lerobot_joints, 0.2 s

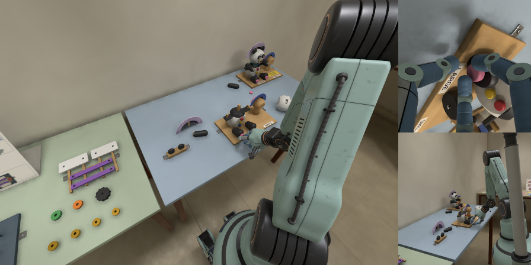R joints 54 28 140 115 41 -165, 310 -257 39, 62 0 -78, 78 1 62, 18, tips 0 -16 147, 15 9 147, -16 9 147. Torso joints 273. Base. Head -31 52. Camera 37 171 675, 53 -32 -79, -51 -86 0
{"j1.pos": 54.3, "j2.pos": 27.7, "j3.pos": 140.3, "j4.pos": 114.7, "j5.pos": 40.5, "j6.pos": -165.3, "grip.pos": 13, "thumb_x.pos": 0.0, "thumb_y.pos": -15.6, "thumb_z.pos": 146.8, "index_x.pos": 15.3, "index_y.pos": 8.7, "index_z.pos": 146.6, "middle_x.pos": -15.5, "middle_y.pos": 9.1, "middle_z.pos": 146.6, "t1.pos": 272.7, "forward.pos": 0.0, "left.pos": 0.0, "turn_left.pos": 0.0, "pan.pos": -31.0, "tilt.pos": 52.0}

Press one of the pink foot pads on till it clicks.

{"j1.pos": 54.0, "j2.pos": 27.7, "j3.pos": 140.1, "j4.pos": 114.7, "j5.pos": 40.4, "j6.pos": -165.0, "grip.pos": 7, "thumb_x.pos": 0.0, "thumb_y.pos": -10.6, "thumb_z.pos": 146.8, "index_x.pos": 11.3, "index_y.pos": 6.7, "index_z.pos": 146.5, "middle_x.pos": -11.5, "middle_y.pos": 6.1, "middle_z.pos": 146.6, "t1.pos": 272.7, "forward.pos": 0.2, "left.pos": 0.0, "turn_left.pos": 0.0, "pan.pos": -30.9, "tilt.pos": 52.0}
